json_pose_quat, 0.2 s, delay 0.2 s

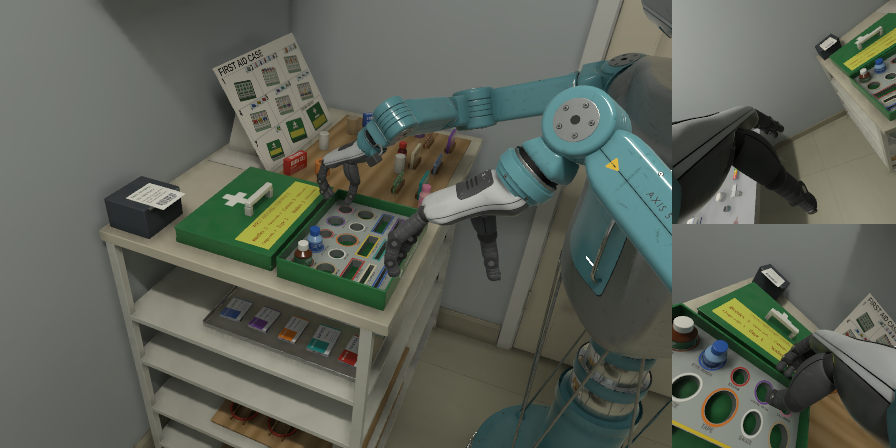R 616 -146 101, 1 1 -100, 93 -38 0, 33, tips 15 23 125, 21 71 126, 4 71 125. L 441 321 293, 0 0 -100, -100 0 0, 96, tips 15 12 123, 21 -106 124, 4 -106 125. Base. Camera 526 837 680, 8 -83 -55, -99 -12 4
{"right": {"position": [0.616, -0.146, 0.101], "rotation": [0.002, -0.830, -0.557, -0.007], "gripper": 0.033, "thumb": [0.015, 0.023, 0.125], "index": [0.021, 0.071, 0.126], "middle": [0.004, 0.071, 0.125]}, "left": {"position": [0.441, 0.321, 0.293], "rotation": [0.000, 0.707, -0.707, 0.001], "gripper": 0.096, "thumb": [0.015, 0.012, 0.123], "index": [0.021, -0.106, 0.124], "middle": [0.004, -0.106, 0.125]}, "base": [0.000, 0.000, 0.000]}

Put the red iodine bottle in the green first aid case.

{"right": {"position": [0.579, -0.248, 0.103], "rotation": [0.001, -0.873, -0.487, 0.000], "gripper": 0.034, "thumb": [0.015, 0.022, 0.125]}, "left": {"rotation": [0.000, 0.707, -0.707, 0.000]}}
